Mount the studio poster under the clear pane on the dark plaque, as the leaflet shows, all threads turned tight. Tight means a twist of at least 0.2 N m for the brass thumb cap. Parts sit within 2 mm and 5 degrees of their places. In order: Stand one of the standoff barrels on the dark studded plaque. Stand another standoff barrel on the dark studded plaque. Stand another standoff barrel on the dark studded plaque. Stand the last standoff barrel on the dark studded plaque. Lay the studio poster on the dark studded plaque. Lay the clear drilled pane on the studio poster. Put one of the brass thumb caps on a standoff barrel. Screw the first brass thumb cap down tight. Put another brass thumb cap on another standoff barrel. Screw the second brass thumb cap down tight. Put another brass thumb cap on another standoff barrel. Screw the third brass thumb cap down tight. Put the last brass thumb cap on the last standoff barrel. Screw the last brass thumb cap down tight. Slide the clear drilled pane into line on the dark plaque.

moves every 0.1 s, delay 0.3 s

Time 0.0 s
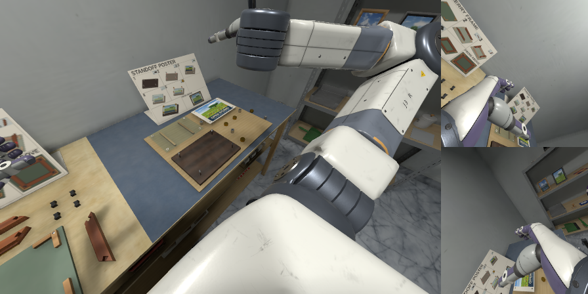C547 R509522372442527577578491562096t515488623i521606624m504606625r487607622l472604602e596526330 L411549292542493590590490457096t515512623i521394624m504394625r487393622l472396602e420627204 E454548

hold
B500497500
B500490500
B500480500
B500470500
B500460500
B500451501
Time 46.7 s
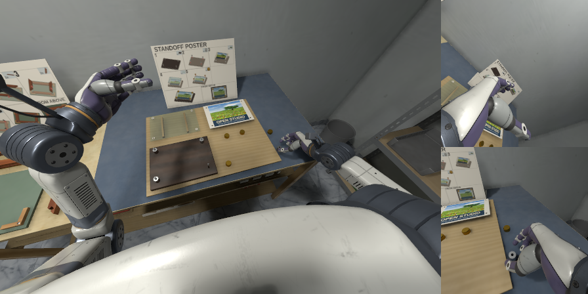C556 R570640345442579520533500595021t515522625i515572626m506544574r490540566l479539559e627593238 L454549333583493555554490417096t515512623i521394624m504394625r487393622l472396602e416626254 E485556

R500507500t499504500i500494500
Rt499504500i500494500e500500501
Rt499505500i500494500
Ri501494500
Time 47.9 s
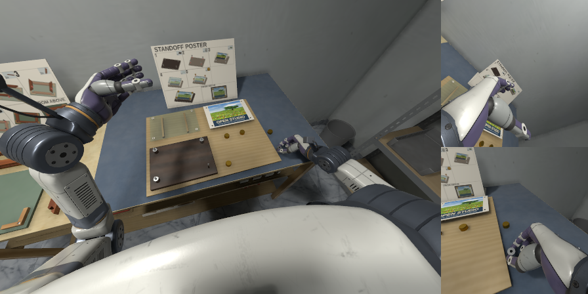C556 R570644345441579520533500595005t516531624i516559625m506544571r490540563l479539557e626594238 L454549333583493555554490417096t515512623i521394624m504394625r487393622l472396602e416626254 E485556

R500490500t501511497m500500497r500501497l500500498
R499479500
R495464499500497500500m500500497r500501498l500501498
R488457497500494500500e515474510
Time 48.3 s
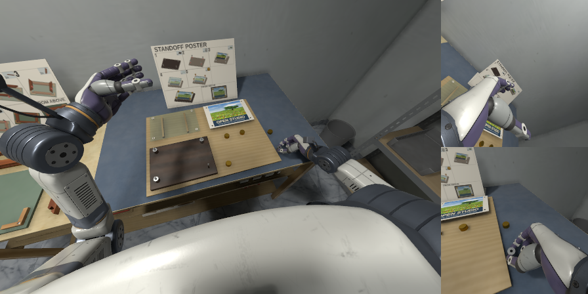C556 R570644345442579520533500594005t516532624i516559625m506544568r490540560l479539554e626595238 L454549333583493555554490417096t515512623i521394624m504394625r487393622l472396602e416626254 E485556

R474461493500489500500m500500497r499501498
R461473490500486500500
R452485487500484500500m500501498l500501499
R448494486500483500500
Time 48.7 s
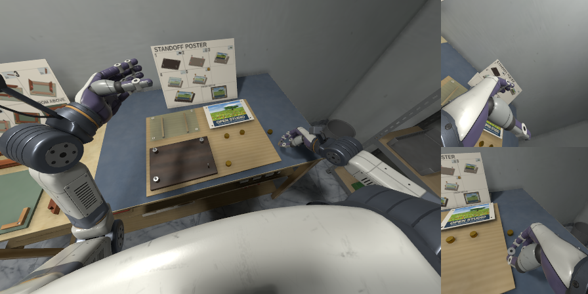C556 R567630344441579517528500596005t516532624i516559625m507544565r490541558l479540552e630588239 L454549333583493555554490417096t515512623i521394624m504394625r487393622l472396602e416626254 E485556

R446499486500481500500r500502499l500501499e505488542
R447500487500480500500e504485549
R449500487500481500500e499490548
R452500487500482500500e490513537
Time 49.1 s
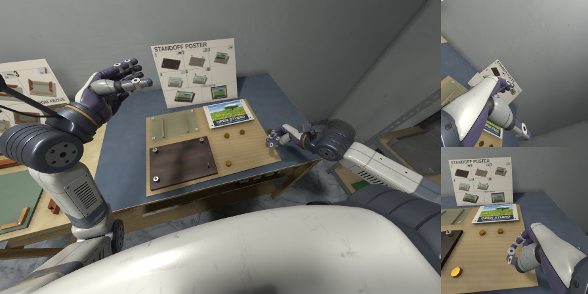C556 R548624338439579504506500600006t516532624i516559625m507545563r490542556l478541551e633584249 L454549333583493555554490417096t515512623i521394624m504394625r487393622l472396602e416626254 E485556

R450500486500482501500e481533529
R447501485499481501500e472544529
R445501486499482501500
R446502486500483500500
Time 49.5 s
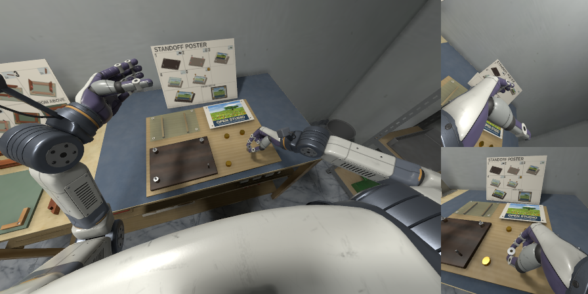C556 R528625332440579488481500598006t516532624i516559625m507545563r490543556l478541551e632582266 L454549333583493555554490417096t515512623i521394624m504394625r487393622l472396602e416626254 E485556

R449503486500486500500
R457504488500490500500
R469503491500494500500
R480502494
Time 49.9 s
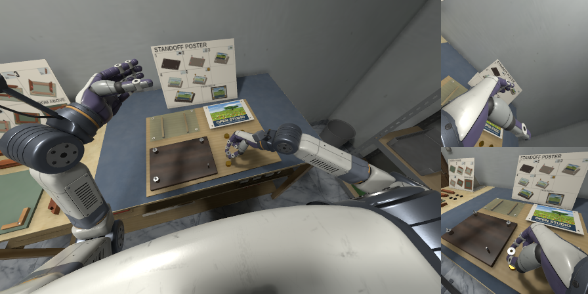C556 R507625326444579474457500590006t516532624i516559625m507545563r490543556l478541551e619600278 L454549333583493555554490417096t515512623i521394624m504394625r487393622l472396602e416626254 E485556

R489501496
R494501498
R497501499
hold
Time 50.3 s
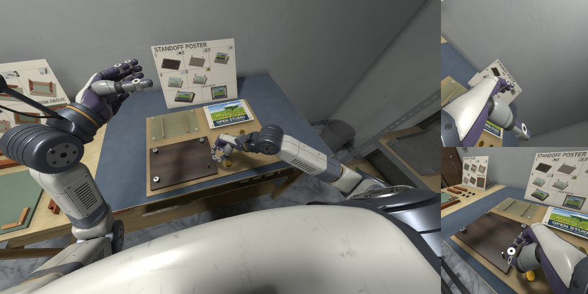C556 R495627322447579469451501587006t516532624i516559625m507545563r490543556l478541551e608610284 L454549333583493555554490417096t515512623i521394624m504394625r487393622l472396602e416626254 E485556

R500500500
hold
hold
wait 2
R496500498
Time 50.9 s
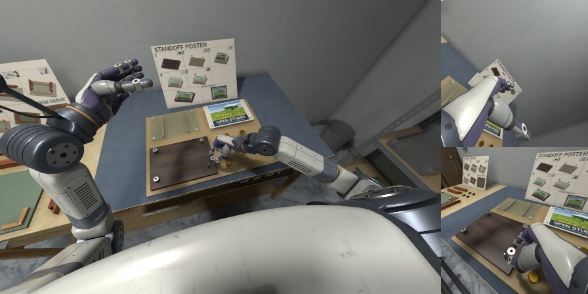C556 R494627322447579470451500587006t516532624i516559625m507545563r490543556l478541551e606611284 L454549333583493555554490417096t515512623i521394624m504394625r487393622l472396602e416626254 E485556

R492500496
R488501494
R488502494
R492503495t502511497
R496504498
R499505499
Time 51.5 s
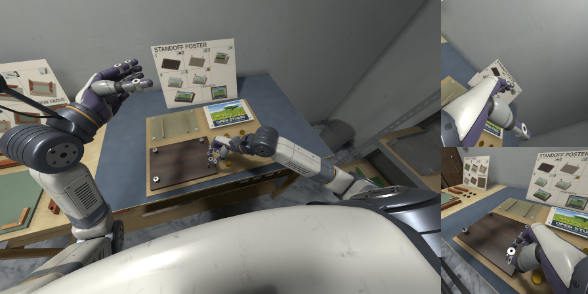C556 R491627321447579470451500587006t516532624i516559625m507545563r490543556l478541551e604613284 L454549333583493555554490417096t515512623i521394624m504394625r487393622l472396602e416626254 E485556

R500506500
R500508500
R500510500
R500513500
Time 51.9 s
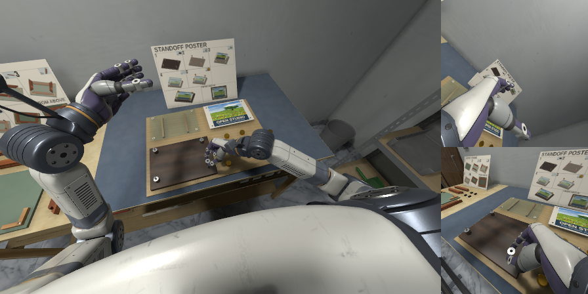C556 R489628320447579470451500587006t516531624i516559625m507545563r490543556l478541551e601615284 L454549333583493555554490417096t515512623i521394624m504394625r487393622l472396602e416626254 E485556

R500515500
R500515500
R500513500
R500509500
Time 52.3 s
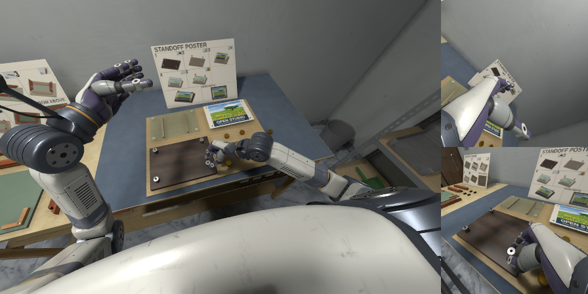C556 R489632320447579470451500587006t516531624i516559625m507545563r490543556l478541551e602616282 L454549333583493555554490417096t515512623i521394624m504394625r487393622l472396602e416626254 E485556

R500506500
hold
hold
hold
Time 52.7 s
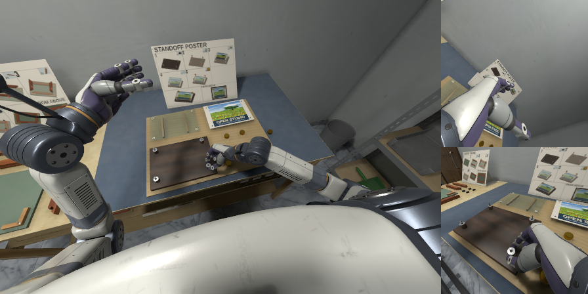C556 R489637320447579470451500587006t516531624i516559625m507545563r490543556l478541551e602617280 L454549333583493555554490417096t515512623i521394624m504394625r487393622l472396602e416626254 E485556

Rt500491501i499502500m499499501r500499502l501499502
Rt503489501
Rt504489501
Rt503489501i500502500m500499501r500499501l501500502
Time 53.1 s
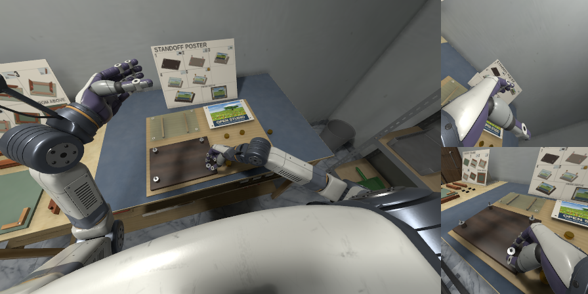C556 R489638320446579470451500587006t516531624i516559625m507545563r490543556l478541551e602617280 L454549333583493555554490417096t515512623i521394624m504394625r487393622l472396602e416626254 E485556

Rt498490500i501503500m500499501l501499502
Rt496490500r500499500
Rt496490499i501503500m500499501r500499500
Rt497491499i501503500r500498500l501499501
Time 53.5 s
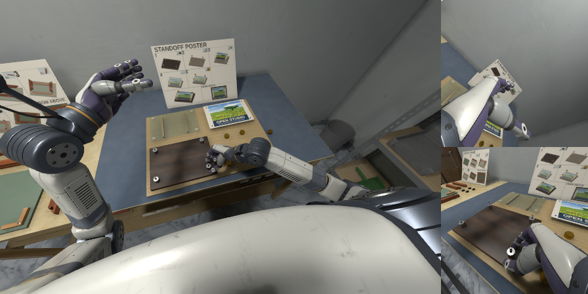C556 R489638320447579470451500587019t520518625i516561625m506544564r490542558l479540553e602617280 L454549333583493555554490417096t515512623i521394624m504394625r487393622l472396602e416626254 E485556

Ri501503500m500499501
Rt499497500i501504501m500499501r500499501
Ri501504501r500499501l501499501
Rt500501500i501504501m500499501
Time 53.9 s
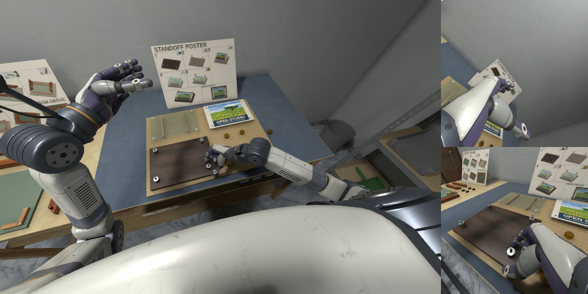C556 R489638320447579470451500587032t515507625i517565625m506543565r490540559l479539555e602617280 L454549333583493555554490417096t515512623i521394624m504394625r487393622l472396602e416626254 E485556

Rt500501500i501503500m500499501r500499501
Ri502503500r500499501l501499501 Lt500485501i500501500m500514500r500509501l500511505
Ri502503500m500499501 Li500502500m500519501r499519503l497513506
Ri501504500r500499500 Lt500485501i500503501m499516502r497519503l496517507
Ri501504500m500499501r500498500l501499501 Li500506501m499518498r497519501l497517505
Ri500504500m500499501 Lt500497500i500507501m500518497r499519499l498517503
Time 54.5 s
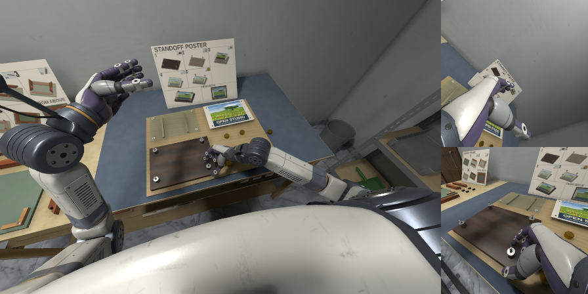C556 R489638320447579470451500587035t515506625i519571626m506541566r491539561l480538556e602617280 L454549333583493555554490417096t515509624i521395624m504396625r487395622l472398603e416626254 E485556

Ri500504500r500499501 Li500504501m501518497r501518498l500517502
Ri500504500m500499501r500499501l501500501 Li500505501m501517495r502518497l503516500
Ri500504500 Li500506500m501516493r502517495l505515499
Ri500504500m500499501l501500501 Li500503500m501516493r502517494l506515498
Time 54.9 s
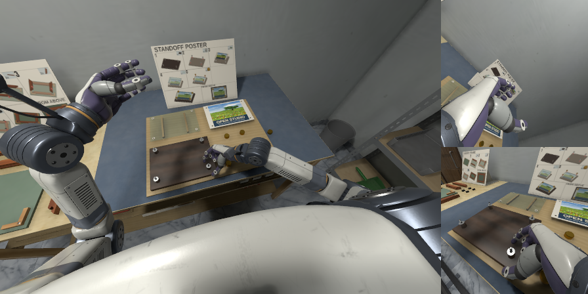C556 R489638320447579470451500587037t515506625i520575626m506540568r491537561l480536557e602617280 L454549333583493555554490417069t515495625i521402626m503421625r485420624l468420611e416626254 E485556

Ri500504500r500499501 Li500503499m501515491r502516493l506514496
Ri500504500m500499501 Li500504499m500514490r502515492l506514495
Ri500504500r500499501 Lm500513490r502514491l505514494
Rm500499501 Lm500512489r502513490l505513493
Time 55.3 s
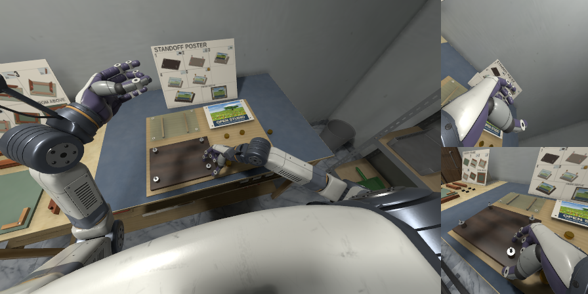C556 R489638320447579470451500587039t515506625i520580626m506539569r491536562l480536558e602617280 L454549333583493555554490417055t515494624i521408626m505442618r487442619l472439611e416626254 E485556

R500498500i501503500 L500501501m499510488r502512489l505512492
R501489500i501503500m500499501 L502507506499500502500m501510487r502511488l504510492
R502478503i500503499 L505515513499501503500m500508487r501510487l504507493
R507470512i500502499m500499501 L508524522498502506500m501505489r501508488l503505494
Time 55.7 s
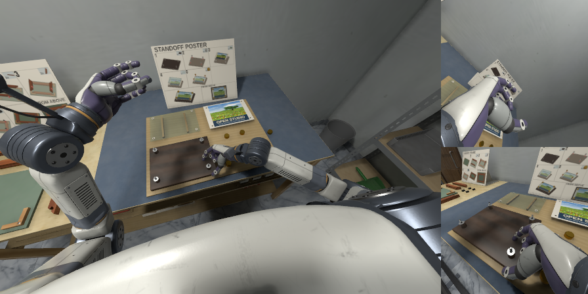C556 R489638320447579470451500587041t515506625i520585626m506538570r491535563l480536558e602617280 L454549333583493555554490417044t515494624i521411625m505459606r490460608l479457604e416626254 E485556

R514467524m500499501 L510531529496503509500m500502491r500505490l503503495
R522476536500502500500 L511535533495503512500m500500493r500503492l503502495
R528488545500503499500m500499501 L512537534494504513500m500499494r500501493l503501496
R530498548500504499500 L513536533494504514500m500498495r500500494l503500496
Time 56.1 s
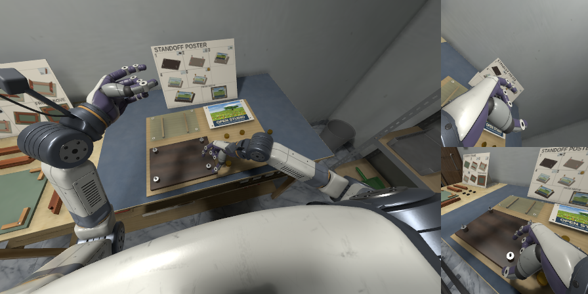C556 R490631321446579470451500587042t515506625i521588625m506537571r491535564l480536558e602615283 L456554338584498554554491416039t515494624i521412625m505470589r491473594l481468594e417627253 E485556

R530499549500505499500 L512535533494504515500m500498495r500500494l503500496
R530500549500505499500 L512535534493504517500m500498495r500499494l502500496
R530500549500505498500 L512536534493505517500m500498495r500499495l502500495
R530500549501506498500 L512536534493505517500m500497495r500499495l502500495
